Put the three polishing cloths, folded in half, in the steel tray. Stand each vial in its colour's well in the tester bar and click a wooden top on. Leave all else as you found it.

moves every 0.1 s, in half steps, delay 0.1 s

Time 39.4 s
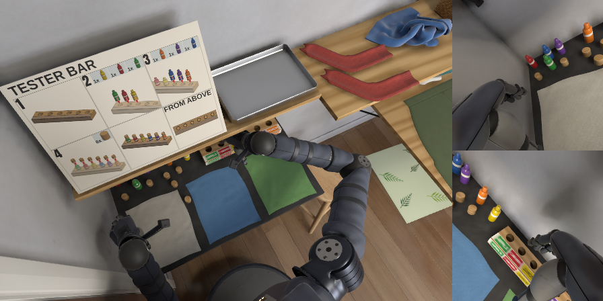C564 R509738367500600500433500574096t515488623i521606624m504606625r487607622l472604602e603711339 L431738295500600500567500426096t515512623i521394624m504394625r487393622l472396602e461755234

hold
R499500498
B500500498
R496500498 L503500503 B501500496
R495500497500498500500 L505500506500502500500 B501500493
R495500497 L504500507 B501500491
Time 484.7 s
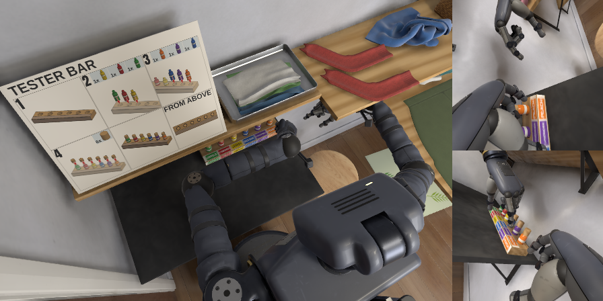C564 R593754408449585491414450513051t515502625i515593626m506543574r490540566l479539560e659724337 L553749385465590525441500419055t515501625i515405626m507457574r490460566l479461560e482704321

L481502461500498500500
L482502460500496500500
L482502460
L482502460498498501500e477500491
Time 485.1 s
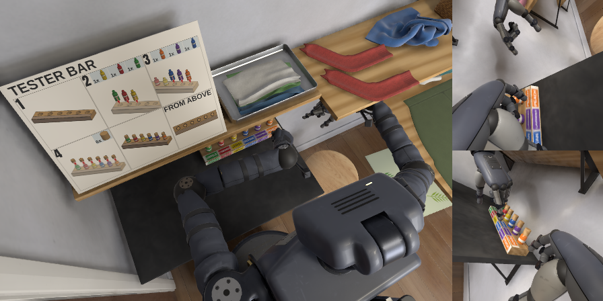C564 R593754408449585491414450513057t515498624i515595625m506543574r490540566l479539560e659724337 L549750376465590525443501418057t515503625i515405626m507457574r490460566l479461560e476706318

L482502460498496501500
L482500460
L481502461500498500500
L482502463499496498500
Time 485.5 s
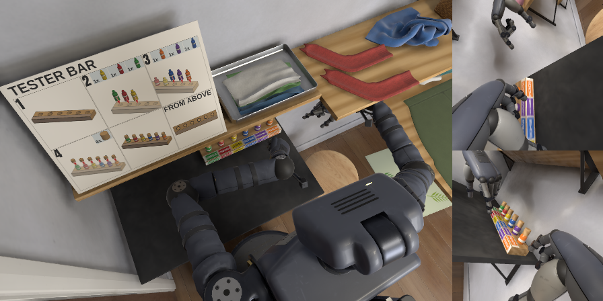C564 R593754408449585491415450513057t515498624i515595625m506543574r490540566l479539560e659724337 L544750366464590524445501416057t515503625i515405626m507457574r490460566l479461560e469707315

L483502464
L486502468498498501500
L489502475
L493500482500498500500
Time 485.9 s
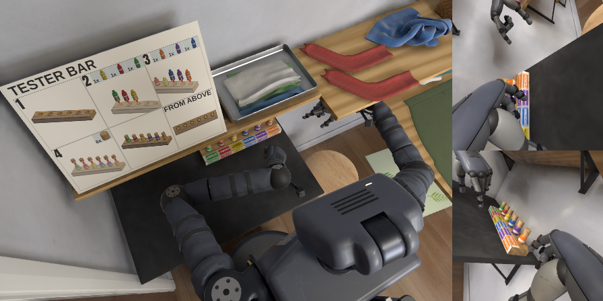C564 R593754408449585491414450513057t515498624i515595625m506543574r490540566l479539560e659724337 L541750360464590523447500415057t515503625i515405626m507457574r490460566l479461560e466709312

L495500491
hold
hold
hold
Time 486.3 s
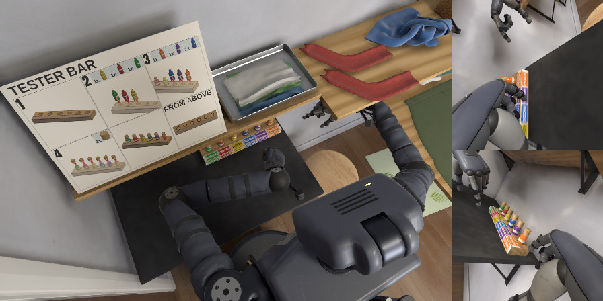C564 R593754408449585491414450513057t515498624i515595625m506543574r490540566l479539560e659724337 L540750358464591522447500415057t515503625i515405626m507457574r490460566l479461560e465709311

hold
hold
hold
hold
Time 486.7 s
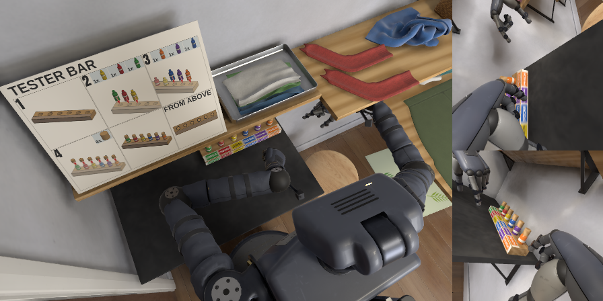C564 R593754408449585491414450513057t515498624i515595625m506543574r490540566l479539560e659724337 L540750358464591522447500415057t515503625i515405626m507457574r490460566l479461560e465709311

hold
hold
hold
hold
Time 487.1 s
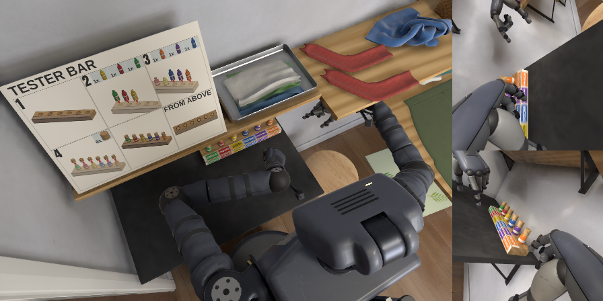C564 R593754408449585491414450513057t515498624i515595625m506543574r490540566l479539560e659724337 L540750358464591522447500415057t515503625i515405626m507457574r490460566l479461560e465709311

done
